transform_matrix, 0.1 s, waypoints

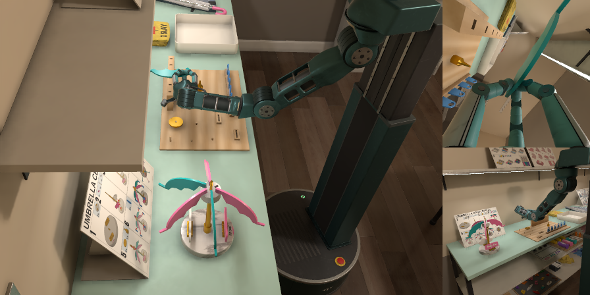R 511 -382 182, -23 -97 0, 0 0 100, 1, tips 0 -14 153, 6 3 151, -6 3 151. Base. Camera 881 903 1183, -27 -64 -72, -94 32 7
matrix: 0.972 -0.003 -0.234 0.511 -0.234 0.002 -0.972 -0.382 0.003 1.000 0.002 0.182; gripper: 0.001; thumb: 0.000 -0.014 0.153; index: 0.006 0.003 0.151; middle: -0.006 0.003 0.151
base: 0.000 0.000 0.000

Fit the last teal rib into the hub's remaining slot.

matrix: 0.973 -0.005 -0.230 0.511 -0.230 -0.004 -0.973 -0.382 0.004 1.000 -0.005 0.230; gripper: 0.005; thumb: 0.000 0.005 0.143; index: -0.012 -0.007 0.138; middle: 0.013 -0.007 0.137
base: 0.000 0.000 -0.001
